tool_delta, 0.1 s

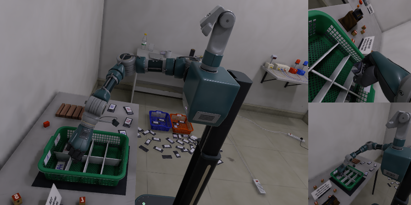R -181 685 649, -31 95 5, 4 7 -100, 21, tips 15 22 125, 15 73 126, 6 43 71, -10 41 65, -21 39 58. Base. Camera 784, 10 49 87, 98 -21 0

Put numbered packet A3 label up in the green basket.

R511505535500499500497t500502500i500498500m500500501r500500500l500500500 B500500500
